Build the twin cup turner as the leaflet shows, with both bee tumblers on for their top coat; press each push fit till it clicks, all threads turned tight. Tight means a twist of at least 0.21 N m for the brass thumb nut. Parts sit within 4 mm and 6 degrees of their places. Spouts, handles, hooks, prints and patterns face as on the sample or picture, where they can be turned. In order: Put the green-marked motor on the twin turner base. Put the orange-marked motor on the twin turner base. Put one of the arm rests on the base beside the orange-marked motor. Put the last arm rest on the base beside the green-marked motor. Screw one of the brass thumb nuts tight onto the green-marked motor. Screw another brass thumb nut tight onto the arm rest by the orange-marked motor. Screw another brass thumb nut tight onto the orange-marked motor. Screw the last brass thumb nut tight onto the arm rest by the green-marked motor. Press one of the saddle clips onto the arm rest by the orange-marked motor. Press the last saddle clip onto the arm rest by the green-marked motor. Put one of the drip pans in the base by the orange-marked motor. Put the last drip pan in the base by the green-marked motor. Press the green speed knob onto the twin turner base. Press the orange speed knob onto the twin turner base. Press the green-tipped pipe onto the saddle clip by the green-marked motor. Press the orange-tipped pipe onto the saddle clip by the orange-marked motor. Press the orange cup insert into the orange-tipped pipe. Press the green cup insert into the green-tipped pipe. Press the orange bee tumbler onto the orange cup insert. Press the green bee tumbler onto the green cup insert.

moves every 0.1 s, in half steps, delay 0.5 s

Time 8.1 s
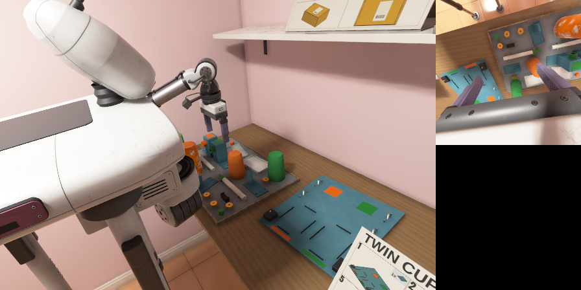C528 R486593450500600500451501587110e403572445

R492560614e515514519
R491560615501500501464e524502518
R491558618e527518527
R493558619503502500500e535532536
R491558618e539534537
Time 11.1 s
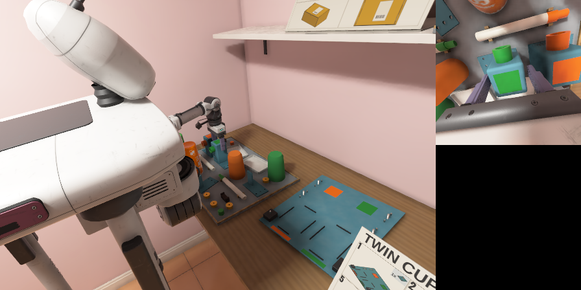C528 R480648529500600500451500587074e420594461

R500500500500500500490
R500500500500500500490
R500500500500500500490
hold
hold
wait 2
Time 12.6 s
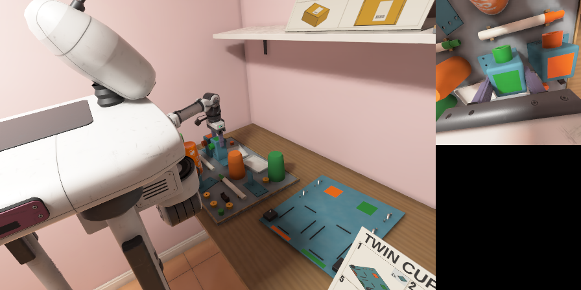C528 R480642529501600499451501587058e420592461

R576430445e534460498
R588450434e537470501
R595472427e537480504
R598488424e540484506
R597500421e542490508
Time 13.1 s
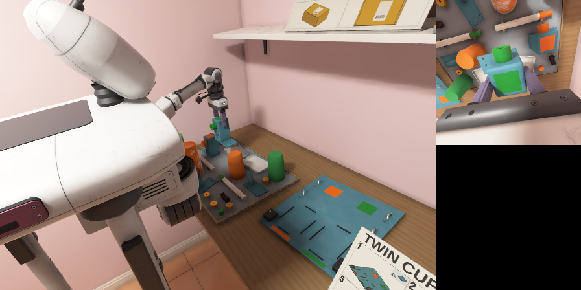C528 R489612523501600500451501587058e426577460

R596508419e547492507
R597512418500498500500e554496508
R596516419e556496507
R594520418499498499500e561498506
R592522418499496499500e565500505
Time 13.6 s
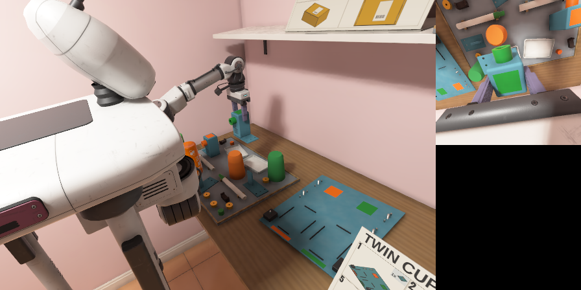C528 R513604504500600500451500587058e436569460

R592526418e570502503
R592526418500496500500e575502500
R590528417e581504497
R592532418500496500500e585506492
R590532420500496500500e586508488
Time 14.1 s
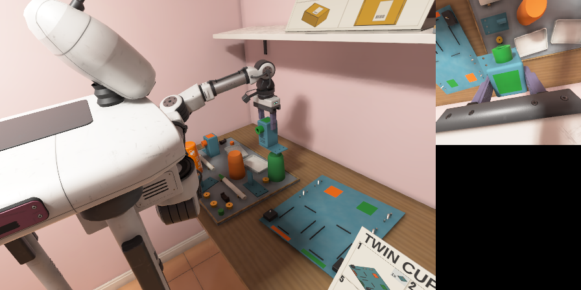C528 R539608482500600499450501586058e450568462

R590532420e587510484
R589532418499496499500e589512478
R589534418e592516472
R589536418500496500500e594520466
R589536421e595522459
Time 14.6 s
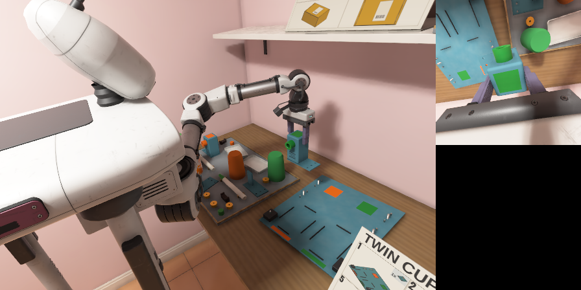C528 R563617460500600500446500584058e471569462

R589536421500498500500e594524452
R586538424500498500500e588526447
R578536430e580528446
R566532441e564522450
R549528458
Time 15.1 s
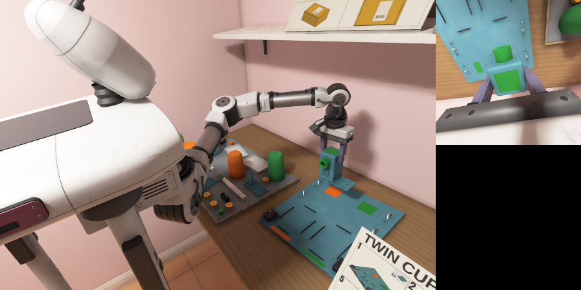C528 R587627438499600499443500582058e496573455

R532520473
R516512488
hold
hold
hold
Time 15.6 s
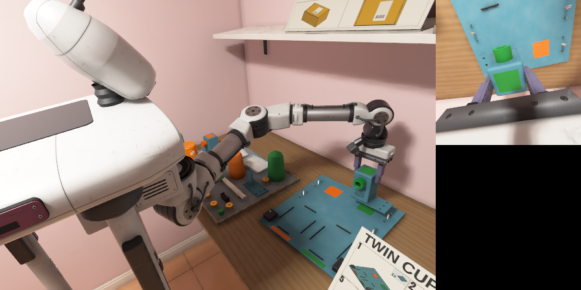C528 R608637420499600499443500582058e518580441

hold
hold
hold
R497494500
hold
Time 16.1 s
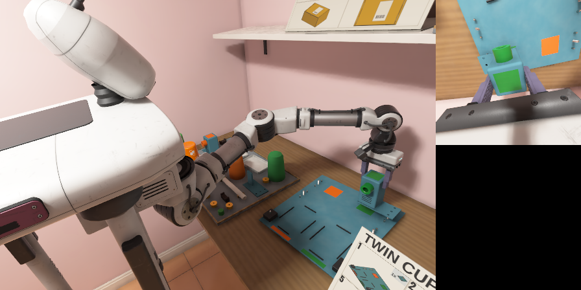C528 R611640417499600499443500582058e523583438

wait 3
R497502500
R496506502
R495506503
R493506502
R496506502
R499504501
R500504500
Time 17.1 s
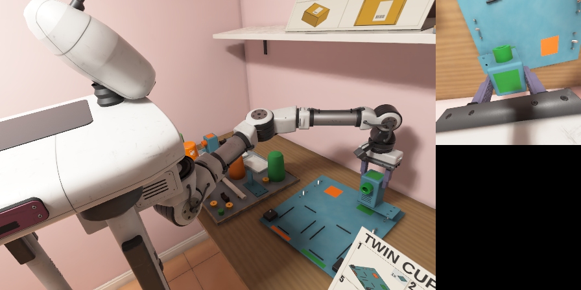C528 R611640417499600499443500582058e522583438

R500506500
R500506500
R500506500
R499506499
R499508499
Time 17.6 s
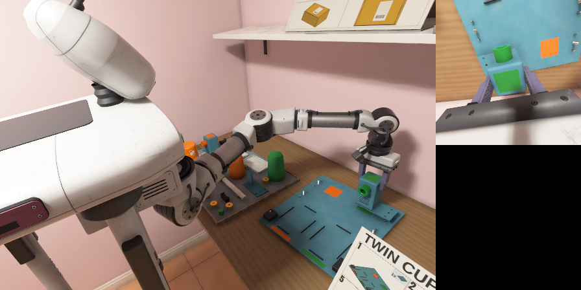C528 R610642418499600499443500582058e522584439

R500506500
R499506501
R499506501
R500506500
R500504500
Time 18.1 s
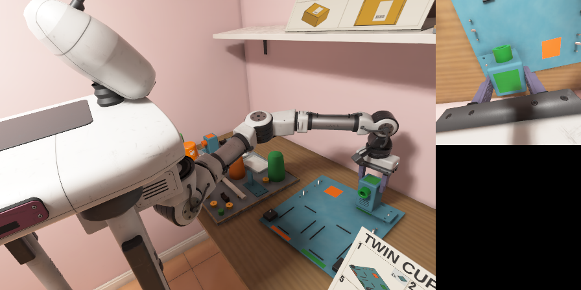C528 R610645418499600499443500582058e522585440

R499504499501500499500
hold
hold
R500500500
R500500500500500500516
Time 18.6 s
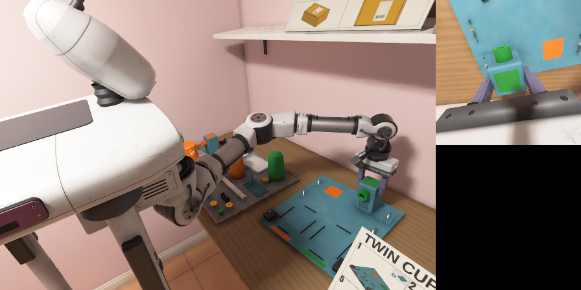C528 R610647418499600499443500582058e522586440

hold
hold
hold
hold
hold
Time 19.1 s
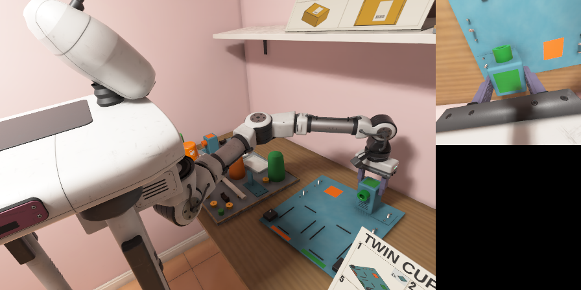C528 R610647418500600500442500582058e521586440

R500474500e498480496
R500448500
R497428500
R490430505
R473456521e470472519
R451488542e450484541
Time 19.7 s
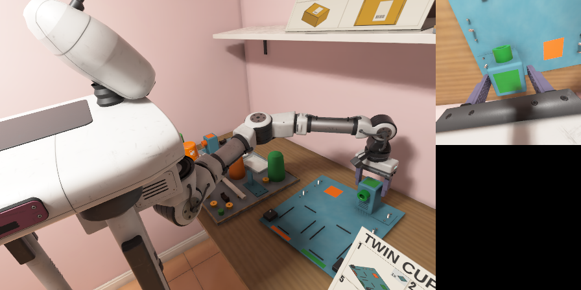C528 R610648418500600500442500582074e521586440

R427506566e425490560
R413510580e408494568
R404506586e400494564
R403502588500500500500e397494555
R405498589e395492546
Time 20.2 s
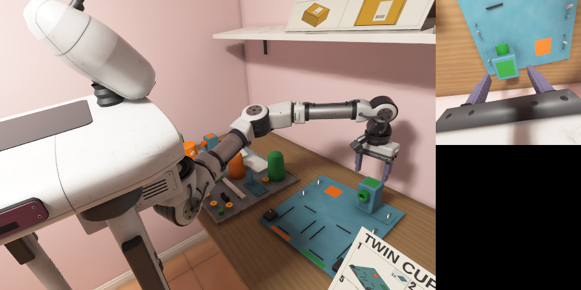C528 R607633419500600500443500582074e518578441

R405496589500500500503e397494537
R405494589e400500531
R403494588499500501505e401502524
R405494589e406496515
R405492589e408498509
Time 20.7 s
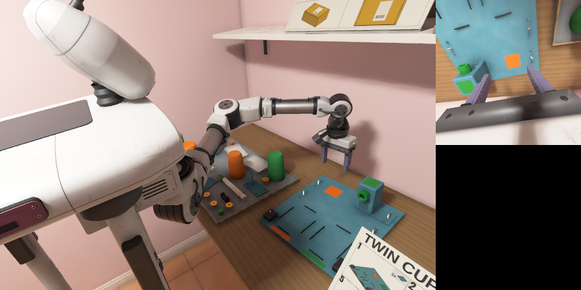C528 R584634440501600500442501582074e494576457

R405492589e412502505
R405494589501502501504e416504501
R405496589e422506497
R405496589500504500500e427506494
R405496589500504500500e434508492
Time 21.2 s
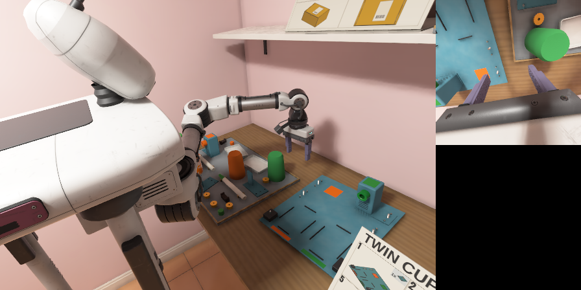C528 R559633465501600499442501582079e467576465

R405496589501504501500e443508492
R405498589501504501500e450510493
R405500589499504501500e457510491
R405500589500504500500e464510492
R405502589501504501500e473510494
